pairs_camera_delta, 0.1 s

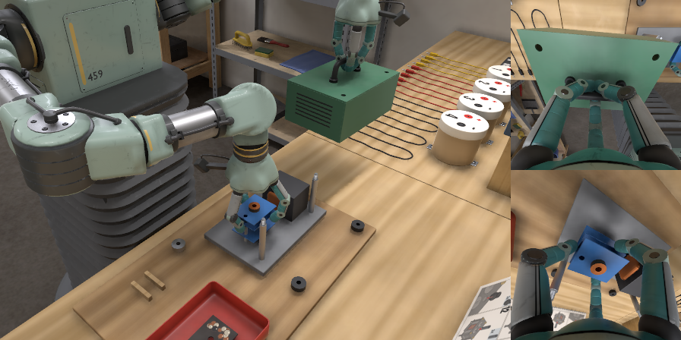R -4 85 799, 2 77 64, 61 -52 60, 63, tips 0 -39 147, 34 20 146, -35 20 146. L 199 -224 871, -2 80 60, -16 59 -79, 0, tips 0 4 146, 5 -5 146, -5 -4 147. Base. Camera 632, 2 -80 -60

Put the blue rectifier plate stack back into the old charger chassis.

R: position x=+1 y=+0 z=+1 rotation rx=+0.0 ry=-0.4 rz=-0.2 grip=-15 thumb thumb_x=+0 thumb_y=+1 thumb_z=-1 index index_x=-5 index_y=-1 index_z=-1 middle middle_x=+4 middle_y=-2 middle_z=-1 | L: position x=+0 y=-1 z=-1 grip=+48 thumb thumb_x=+0 thumb_y=-30 thumb_z=-23 index index_x=-34 index_y=+21 index_z=-36 middle middle_x=+36 middle_y=+22 middle_z=-38 | base forward=+0 left=+0 turn_left=+0.0
